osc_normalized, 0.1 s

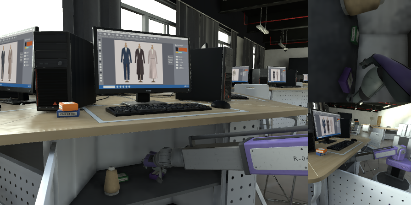R 504 -686 56, -37 -67 -64, 81 -57 12, 85, tips 15 -3 122, 23 97 121, 6 98 123, -9 32 78, -18 33 70. Camera 665 366 498, -15 -98 -11, -99 15 1

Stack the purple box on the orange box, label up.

[-0.015, -0.027, -0.047, 0.024, 0.032, 0.001, -0.66, 0.000, 0.000, 0.000, 0.000, 0.000, 0.000, 0.000, 0.000, 0.000, 0.000, 0.000, 0.000, 0.000, 0.000, 0.000]
